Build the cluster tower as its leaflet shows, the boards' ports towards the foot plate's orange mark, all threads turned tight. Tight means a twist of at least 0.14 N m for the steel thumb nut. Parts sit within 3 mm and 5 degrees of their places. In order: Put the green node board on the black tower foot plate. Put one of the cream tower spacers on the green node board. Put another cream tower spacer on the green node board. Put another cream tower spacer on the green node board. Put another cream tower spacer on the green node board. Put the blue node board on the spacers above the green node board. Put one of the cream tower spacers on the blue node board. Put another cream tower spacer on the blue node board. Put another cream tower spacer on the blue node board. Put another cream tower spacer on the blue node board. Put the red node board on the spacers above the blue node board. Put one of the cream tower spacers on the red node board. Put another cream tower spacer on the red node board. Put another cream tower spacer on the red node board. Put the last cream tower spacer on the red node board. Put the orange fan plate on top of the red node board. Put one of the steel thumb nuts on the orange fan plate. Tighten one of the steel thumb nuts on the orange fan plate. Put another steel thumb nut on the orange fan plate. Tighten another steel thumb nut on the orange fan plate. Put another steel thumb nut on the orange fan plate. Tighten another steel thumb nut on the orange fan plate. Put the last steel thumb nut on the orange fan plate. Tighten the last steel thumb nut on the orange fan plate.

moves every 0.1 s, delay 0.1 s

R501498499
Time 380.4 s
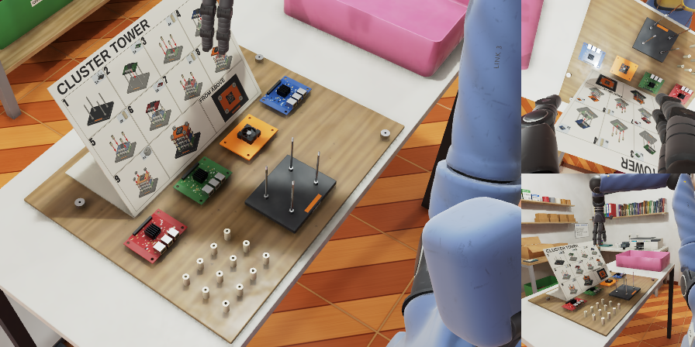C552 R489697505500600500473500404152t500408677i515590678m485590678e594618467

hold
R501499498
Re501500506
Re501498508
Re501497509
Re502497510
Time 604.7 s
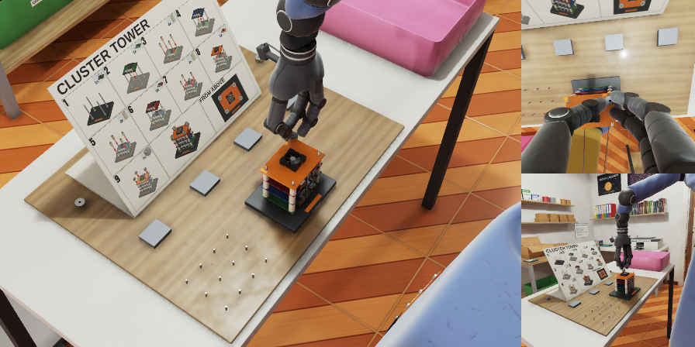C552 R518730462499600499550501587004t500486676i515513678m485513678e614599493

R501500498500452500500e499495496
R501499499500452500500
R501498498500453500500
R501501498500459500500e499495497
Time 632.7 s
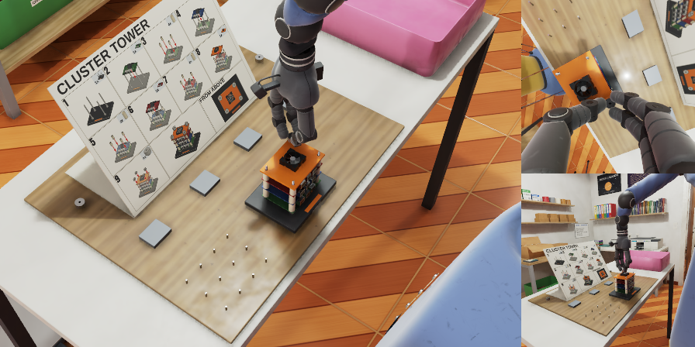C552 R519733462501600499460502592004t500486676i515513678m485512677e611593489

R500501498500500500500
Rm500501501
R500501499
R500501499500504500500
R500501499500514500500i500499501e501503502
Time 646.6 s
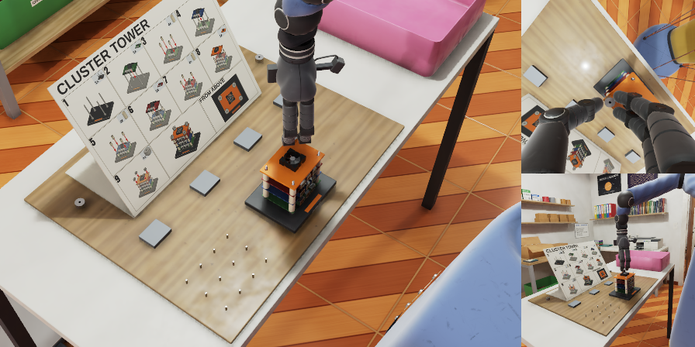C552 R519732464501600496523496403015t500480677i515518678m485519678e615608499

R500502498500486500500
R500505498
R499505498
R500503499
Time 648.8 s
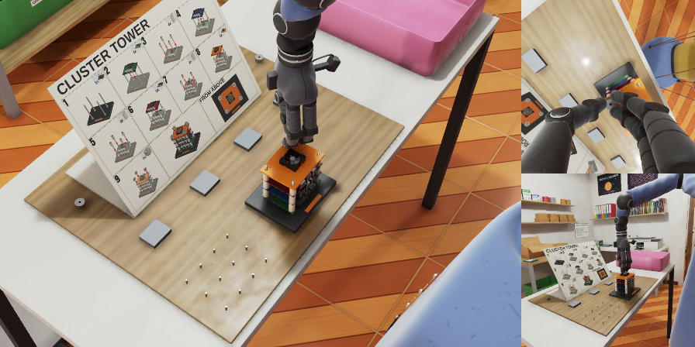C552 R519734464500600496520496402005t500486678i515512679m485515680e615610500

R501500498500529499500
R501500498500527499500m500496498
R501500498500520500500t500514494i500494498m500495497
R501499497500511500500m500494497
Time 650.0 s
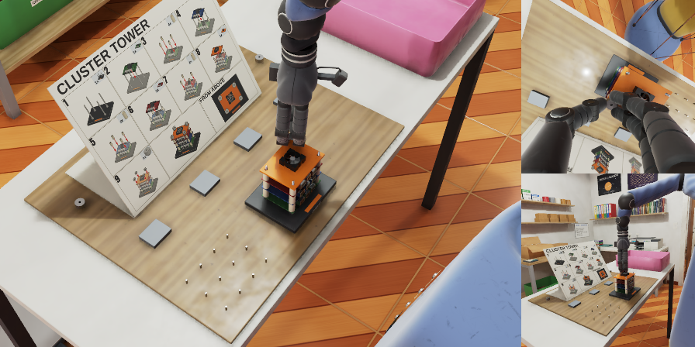C552 R519734464499600497470496405004t500487677i515510678m485516680e617612502

R500499497500525500500e504505503
R499499497500516500500
hold
R498499498
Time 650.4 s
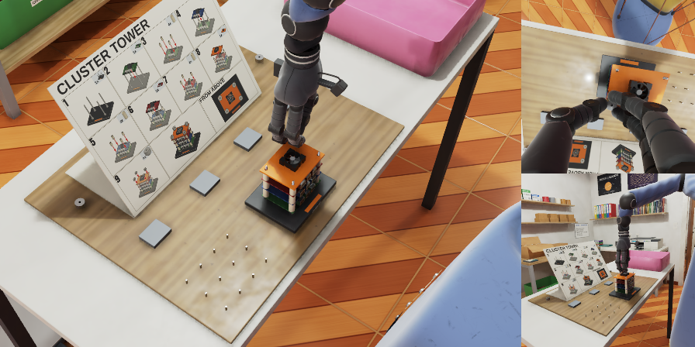C552 R520734464498600497449496414003t500488677i515508677m485517680e617613502

hold
R498499498500502500500
R498499498500511500500
R499499497500521500500
R499499497500525500500e504505503
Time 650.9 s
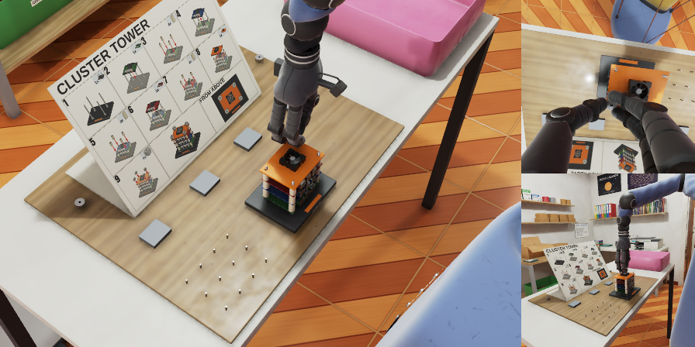C552 R520734464498600497440496420002t500488677i515508677m485517680e618614503

R499499498500525500500
R498499498500516500500
hold
R498499499500502501500
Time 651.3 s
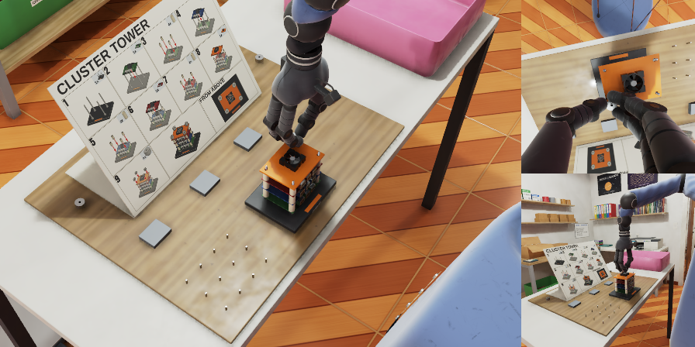C552 R520734463497600498421496438002t500488677i515507677m485517680e618614503

hold
R498499499500501500500
Rt500510496m500493498
R498497499t500503499m500498499
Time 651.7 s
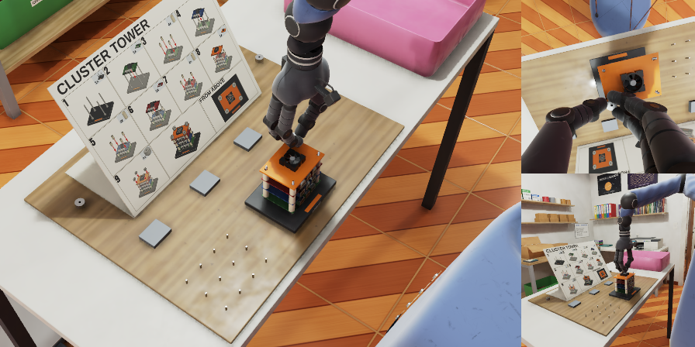C552 R520734463497600498421496439002t500488677i515507677m485518680e618615503

R498495499500499500500t500499500i500501500m500501500
R498492499500493500500t500498500i500502500m500502500
R498491499500484501500t500497499i500504500m500503499e503494496
R498493500500472501500t500496499i500506500m500505499e502493496
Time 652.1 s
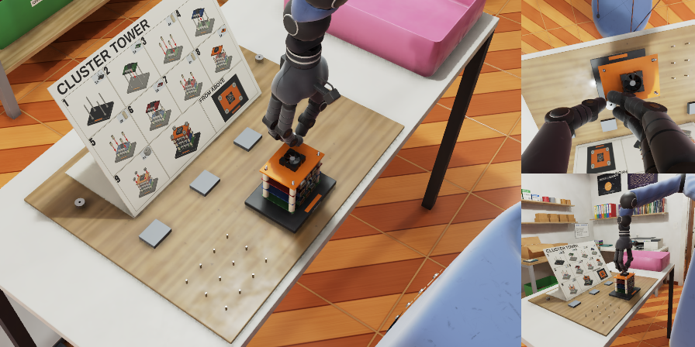C552 R520732463497600497426496433006t500485677i515508677m485519680e619613502

R499497500501463500500t500495500i500508501m500501499e499494497
R498498500501458500500m500499499
R498499499500457500500i500505501m500497499
R498499499500457500500m500497499e495494497
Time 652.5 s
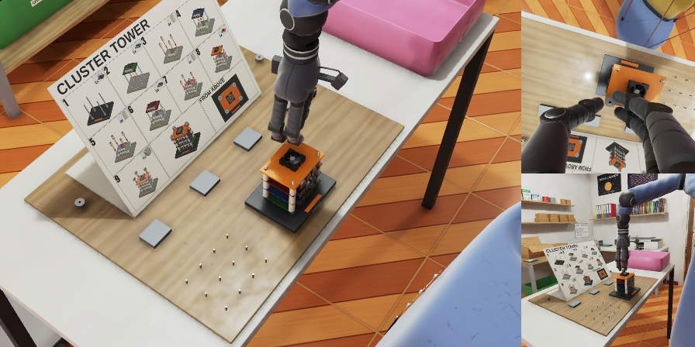C552 R519732464499600496472496404015t500481677i515516678m485521679e617610501

R498499499500458500500
R498499498500466500500
R499500498500475500500
R500503499501486500500e499498499
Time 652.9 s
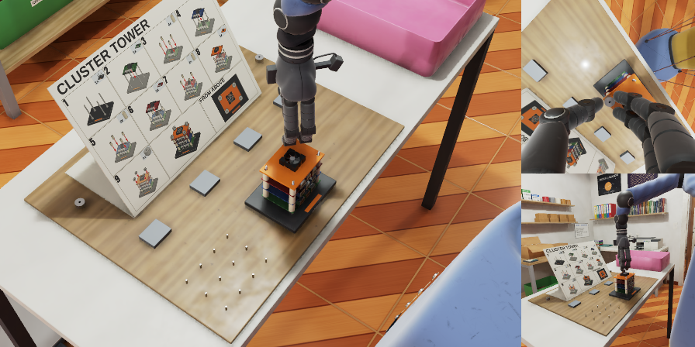C552 R518732463501600496527495404015t500480677i515518678m485519678e614608499

R500505499
R500504498
R499503498
hold
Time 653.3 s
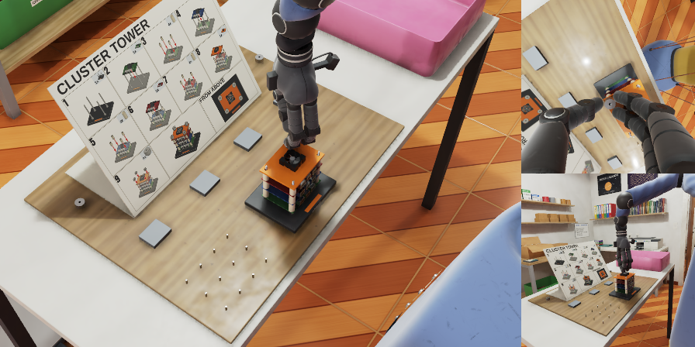C552 R519734464502600497535496406015t500480677i515518678m485517678e613608499

hold
hold
Rt500508500i500494501m500495501
hold
Ri500494500m500495501
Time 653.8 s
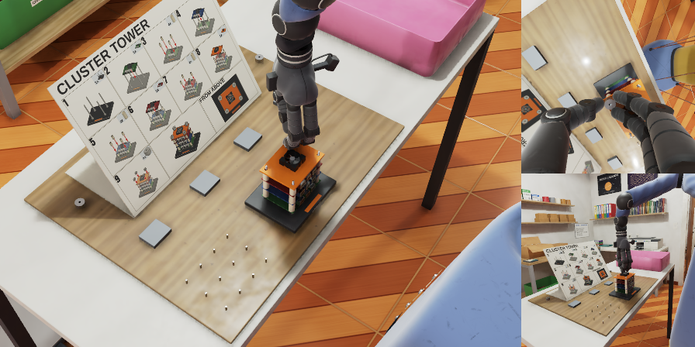C552 R518734464502600496535496406008t500484678i515514679m485515679e613608499

Rt500509498i500494499m500495501
Rt500512496i500491497m500494500
R501500498500500500500t500515494i500489496m500492498
Rt500517492i500488495m500488495
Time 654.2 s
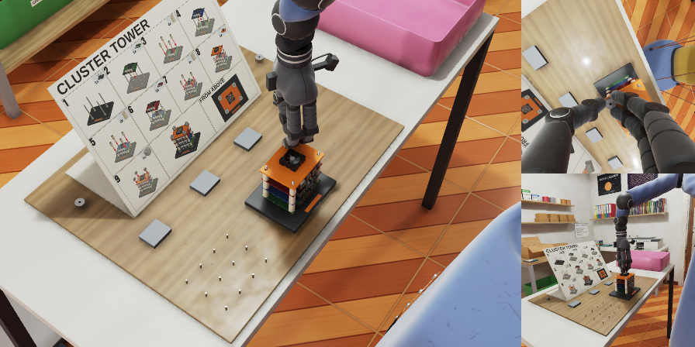C552 R518734464502600496535496406006t500485678i515513679m485514680e613608499

Rt500517492
Ri500489495
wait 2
R501500498500509500500
R501500498500519500500
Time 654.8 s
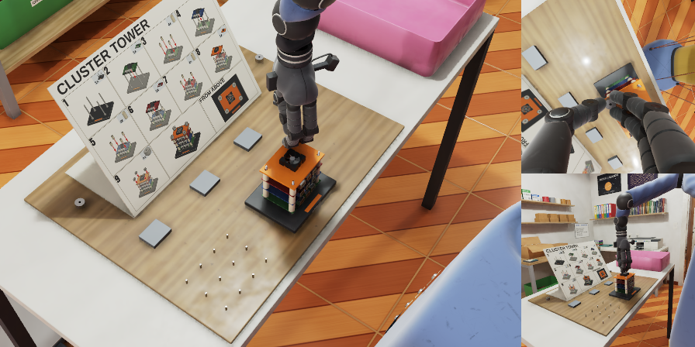C552 R518734464501600496530496405004t500485678i515511678m485514680e614609499

R501500498500530500500e506508505
R501499498500538500500
R501499498500542500500e507509505
R501499498500544499500i500493497m500487495
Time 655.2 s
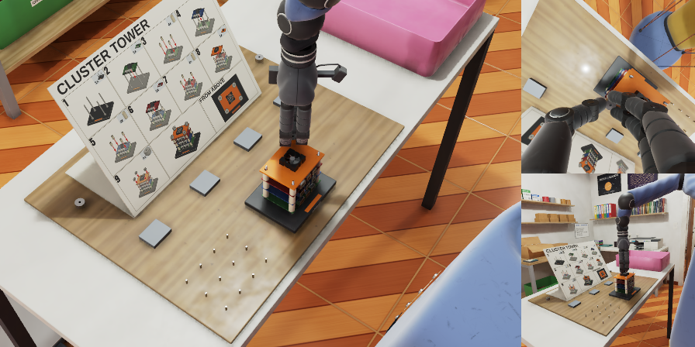C552 R519734464499600496480496402002t500487677i515508677m485516680e617611501

R500499497500544499500i500495498
R500499497500542500500i500497499e506508505
R499500498500535500500i501500500m499485495
R498500498500526500500i501504501m499484494
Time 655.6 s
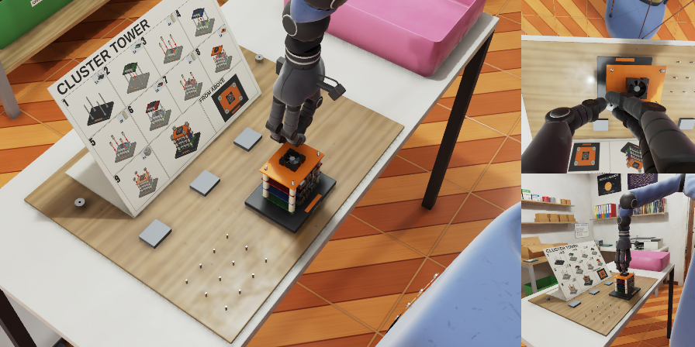C552 R520734463497600497429496430001t500487677i515504675m485518681e618614503

R498500499500515500500i501507503m498483494
hold
hold
R498497499
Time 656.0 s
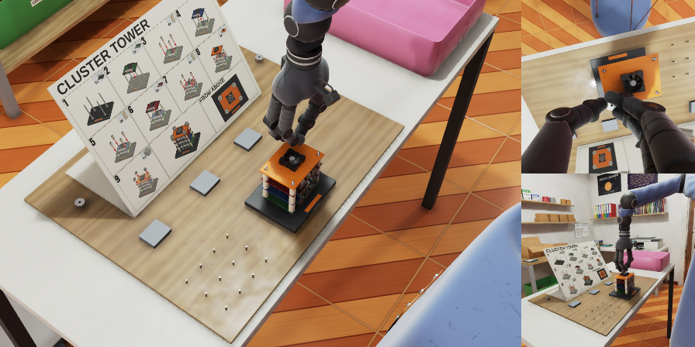C552 R520734463497600498421496439000t500488676i515503675m485518681e618615503

R498494499
R498491499e505495498
R498488498
R499490498
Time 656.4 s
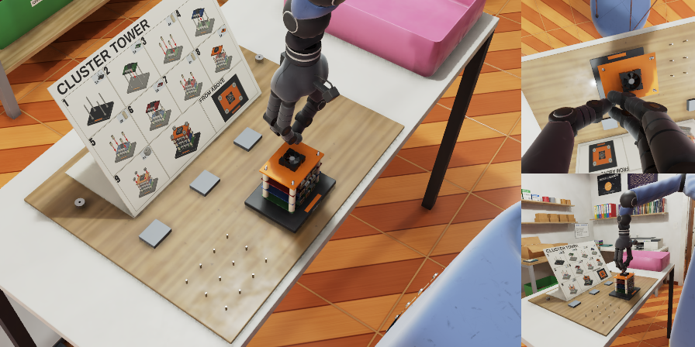C552 R519731463497600498421496439000t500497672i515510678m485509678e619612502

R500491499m500491496
hold
R500498499
R500499498
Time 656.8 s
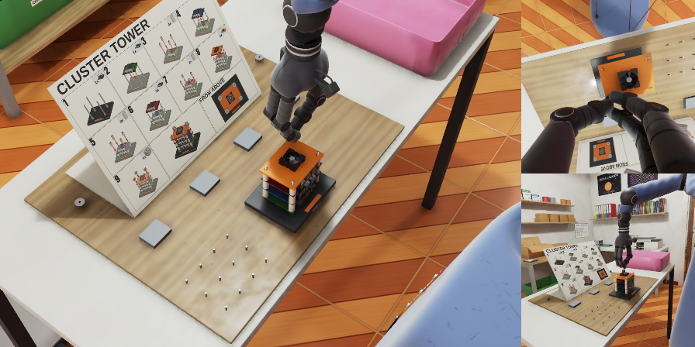C552 R520729463497600498421496439000t500498672i515511678m485508678e619612501

hold
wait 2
R500501499t500483504i500507500m500510500
R499503499500498500500
R499504499500490500500m500510501
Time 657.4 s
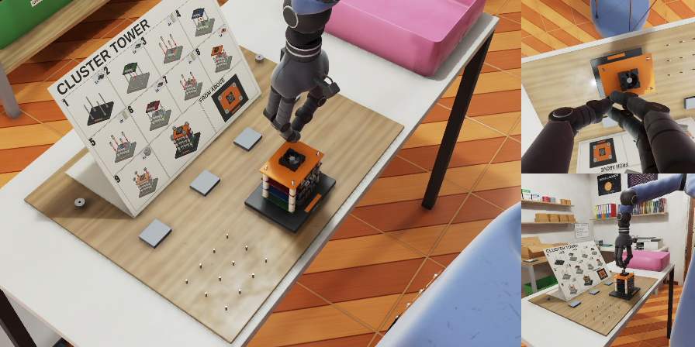C552 R520730463497600498421496438005t500486675i515515678m485513677e619612502

R499503499500481500500i500503500
R499502499500470501500e499499499
R499500499500462501500
R498499499501458500500
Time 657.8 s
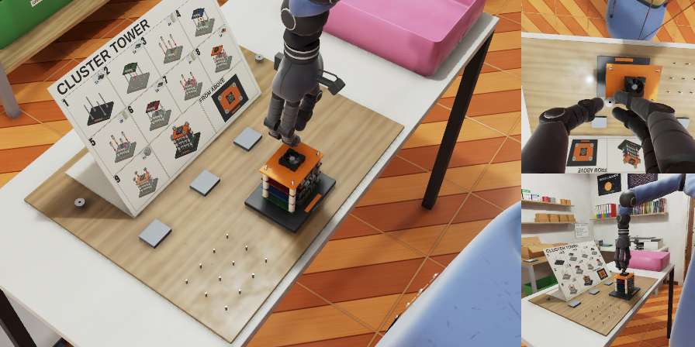C552 R519732463498600496460496409014t500481676i515518678m485518678e618611501

R498499499501457500500e494494496
R497499499500458500500
R498499499500460500500e495494496
R498499499500467500500
